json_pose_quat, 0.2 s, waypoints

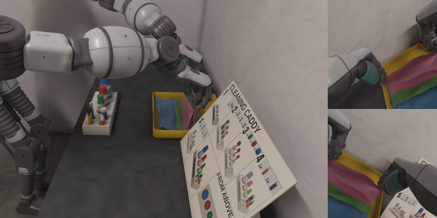R 868 -313 128, 11 1 -99, 99 -2 11, 0, tips 22 50 153, 32 63 155, 7 62 154. L 872 -116 131, 9 0 -100, -100 1 -9, 0, tips 20 -49 154, 30 -63 155, 6 -61 154. Base. Camera 686 -1106 611, 6 84 -54, 100 -4 6
{"right": {"position": [0.868, -0.313, 0.128], "rotation": [0.033, 0.711, 0.701, 0.044], "gripper": 0.000, "thumb": [0.022, 0.050, 0.153], "index": [0.032, 0.063, 0.155], "middle": [0.007, 0.062, 0.154]}, "left": {"position": [0.872, -0.116, 0.131], "rotation": [0.031, -0.704, 0.708, -0.032], "gripper": 0.000, "thumb": [0.020, -0.049, 0.154], "index": [0.030, -0.063, 0.155], "middle": [0.006, -0.061, 0.154]}, "base": [0.000, 0.000, 0.000]}

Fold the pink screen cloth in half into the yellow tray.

{"right": {"position": [0.862, -0.313, 0.130], "rotation": [0.038, 0.711, 0.700, 0.045], "thumb": [0.025, 0.080, 0.139], "index": [0.028, 0.042, 0.145], "middle": [0.007, 0.053, 0.148]}, "left": {"position": [0.862, -0.115, 0.132], "rotation": [0.036, -0.704, 0.708, -0.034], "thumb": [0.025, -0.084, 0.139], "index": [0.028, -0.040, 0.144], "middle": [0.007, -0.052, 0.149]}}
